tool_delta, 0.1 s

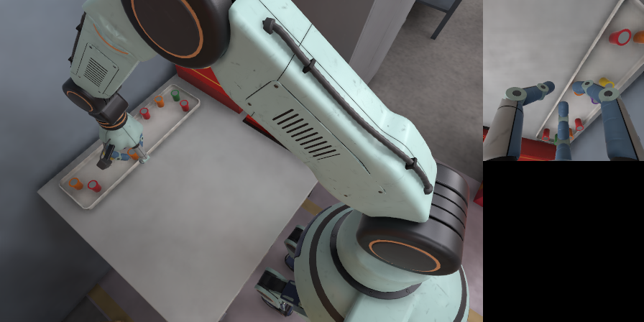R -284 644 368, -4 100 2, -77 -4 64, 34, tips 0 -25 147, 21 12 146, -22 13 146. Base. Camera 1514, -1 88 47, 100 1 0

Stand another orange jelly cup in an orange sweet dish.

R546529502499502499501t500500500i500500500m500500500 B500500500
